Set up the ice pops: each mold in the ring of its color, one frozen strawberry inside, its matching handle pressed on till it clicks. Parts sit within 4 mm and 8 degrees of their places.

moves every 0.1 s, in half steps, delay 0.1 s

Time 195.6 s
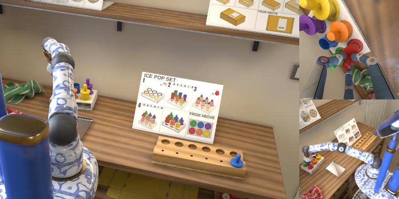C529 R392707650510597524409518463014t500484646i512506646m486507646e421639562

R501524498t500499500i501500500m499500500
R501512498t500499500i501501500m499501500
Rt500499499i501501499m499501499
R500500500t500498500i502501500m499501500
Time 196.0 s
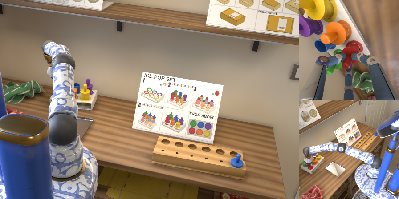C529 R392711650510597524409518463018t500482646i514507646m484508646e422639562

R499498502t500494500i506504500m495503500
R500492500t500489500i511507500m490507500
R501470498i510506500
R501448498i507504501
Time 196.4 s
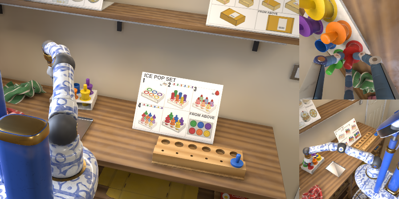C529 R392709650510597524409518463034t500474646i521512646m478512646e422638562

R504442495
R515448492
R542464478500504500500i501501500e546450487
R568476464500506500500
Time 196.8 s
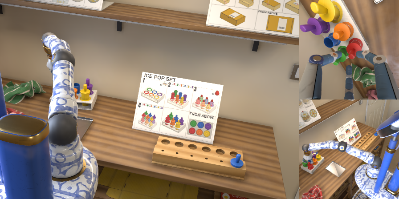C529 R395698649510597524409518464043t500470646i525514647m474515646e426630559

R584486454500508500500
R591492449501510498500
R592498447501510498500
R594500448500512500500
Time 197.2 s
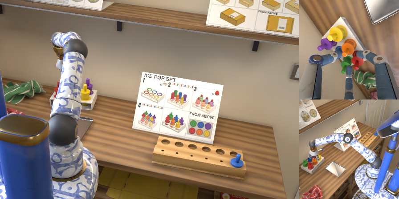C529 R414695638512596525407520470044t500470646i526515646m474515646e442613549

R593502449500512500500
R592502451499512497500
R593502449499514497500
R593504449501514498500
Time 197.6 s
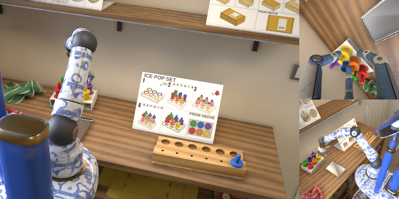C529 R434696627515596525404521479044t500470646i526515646m474515646e451603538

R593504449501514498500
R593502449501514498500
R593502449501514498500
R593502449501516498500
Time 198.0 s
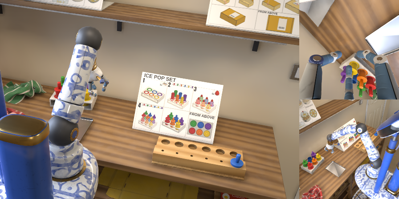C529 R455696615519595525403522490044t500470646i526515646m474515646e456597528

R593502449501516498500
R592502451502516496500
R593504449502516496500
R593504449501516498500
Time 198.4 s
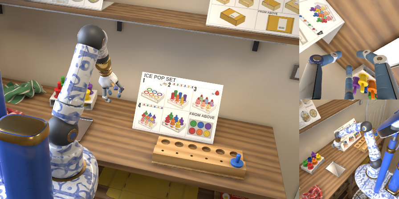C529 R476697604523594525403523502044t500470646i526515646m474515646e459593519

R593502449503516499500
R593502449504516497500
R594502448502518496500
R593502449502518496500e525498476
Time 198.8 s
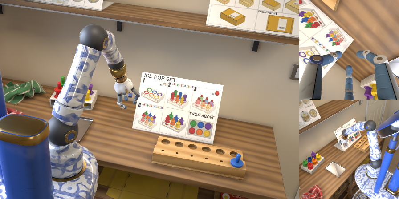C529 R499698591528593523404524517044t500470646i526515646m474515646e463591513

R593504449501516498500e528500478
R593504449503516499500
R592502451504516497500
R593502449504518497500
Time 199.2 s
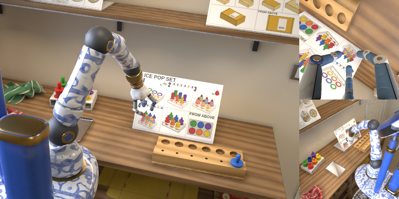C529 R517699580531593522407524527044t500470646i526515646m474515646e469592508

R593502449502518496500
R593502449502516496500
R593502449504516497500
R593502449504516497500
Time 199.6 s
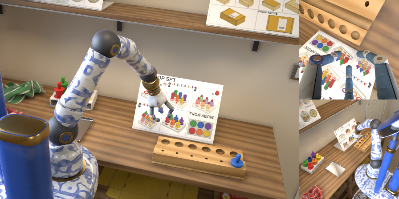C529 R537699569535592519412525539044t500470646i526515646m474515646e476594505

R594502448502516496500
R594502448502514496500
R591502449504514497500
R585502452504514497500
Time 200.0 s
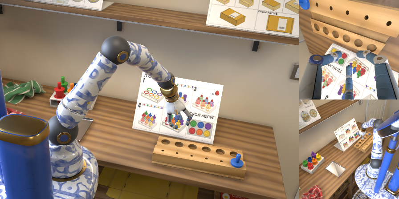C529 R558700557538591517417525549044t500470646i526515646m474515646e485598501

R551502471
R518500491
hold
hold
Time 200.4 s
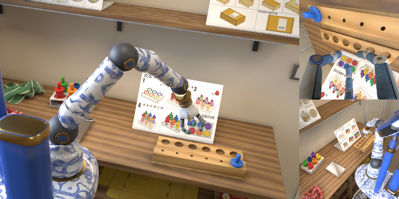C529 R568700552539590516420526554044t500470646i526515646m474515646e488600500

R497500501500502500500
hold
R521500488500504500500
R560502467501508498500
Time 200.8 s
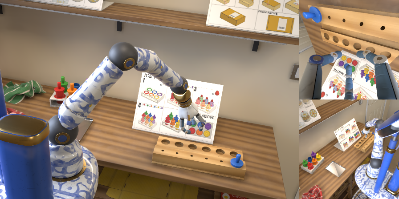C529 R568700552540590516420526555044t500470646i526515646m474515646e489601500

R588504451503512499500
R596502448503512499500
R593502449504512497500
R593504449504512497500
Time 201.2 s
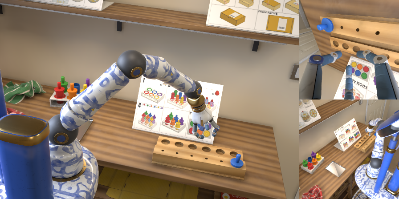C529 R586701542541590513425525561044t500470646i526515646m474515646e499609496

R593506449502512496500
R591510449502510496500
R582514455502508496500
R566518465502508496500
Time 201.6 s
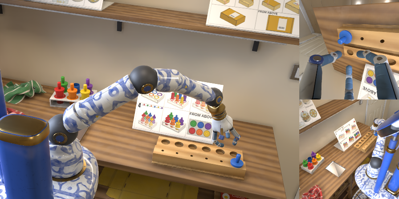C529 R606703530543590511431525568044t500470646i526515646m474515646e510622492

R541516480
R518508491
hold
hold
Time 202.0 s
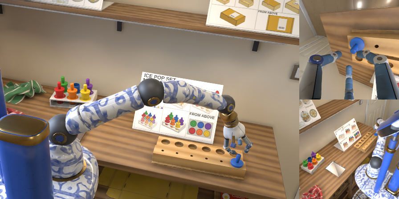C529 R614705526544589511433525570044t500470646i526515646m474515646e513627492

hold
hold
R497522501t500502500i498499500m502499500
R498542499t500504500i496498500m503498500
